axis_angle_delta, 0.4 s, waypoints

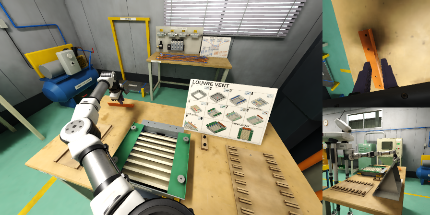R 921 278 69, 31 -4 -95, -94 11 -31, 20. Base. Head 0 39. Camera 256 0 550, 78 0 -63, 0 -100 0

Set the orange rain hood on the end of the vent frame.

position: 1.2 0.0 -4.0; rotation: 1.00 0.08 -0.01 0.5
base: 0.0 0.0 0.0
